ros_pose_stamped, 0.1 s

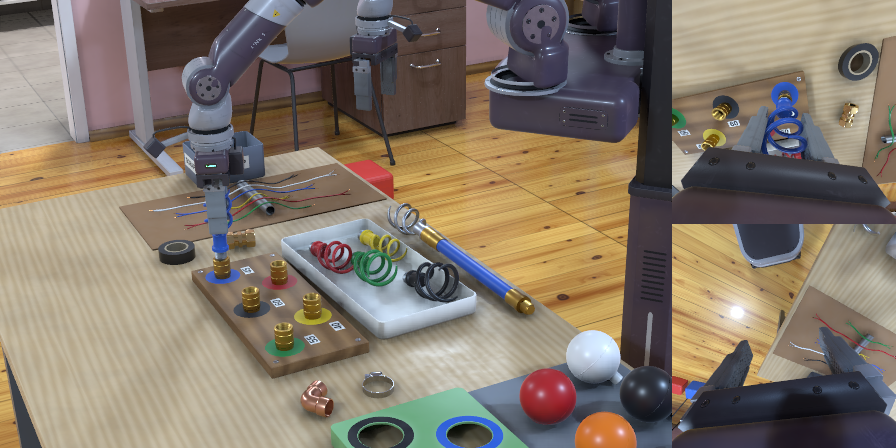R 413 27 178, 0 0 -100, 0 100 0, 94. L 440 531 118, -1 -1 -100, 51 -86 0, 44. Camera -513 1854 803, 45 -80 -40, -88 -47 -4
right_pose: {position: {x: 0.4131, y: 0.0267, z: 0.1776}, orientation: {x: 0.000, y: -1.000, z: 0.001, w: 0.001}}
right_gripper: {position: 0.0940}
left_pose: {position: {x: 0.4404, y: 0.5309, z: 0.1181}, orientation: {x: 0.964, y: 0.265, z: -0.003, w: 0.002}}
left_gripper: {position: 0.0444}

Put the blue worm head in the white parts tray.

right_pose: {position: {x: 0.4132, y: 0.0267, z: 0.1776}, orientation: {x: 0.000, y: -1.000, z: 0.001, w: 0.000}}
left_pose: {position: {x: 0.4388, y: 0.5303, z: 0.1277}, orientation: {x: 0.969, y: 0.248, z: 0.000, w: 0.000}}
left_gripper: {position: 0.0365}
